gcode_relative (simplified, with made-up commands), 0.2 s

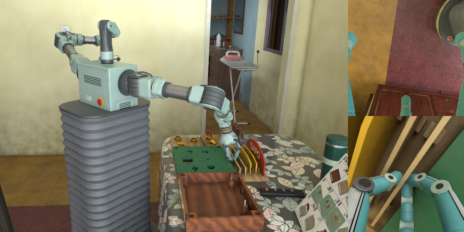R 395 -527 46, 19 -17 -97, -71 65 -26, 4, tips 0 -14 147, 6 5 146, -6 5 146. L 361 502 337, 0 0 -100, 0 -100 0, 142, tips 0 82 147, 71 -41 147, -71 -41 147. Base. Camera -886 -1298 737, 70 65 -30, 68 -73 1

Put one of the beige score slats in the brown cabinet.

T1 G91 G1 X0.2 Y0.7 Z11.3 A0.0 B0.0 C0.0 S11.7
T1 M100 (thumb) 0.0 1.2 -1.2
T1 M100 (index) -1.8 -0.9 -1.8
T1 M100 (middle) 1.7 -0.9 -1.8
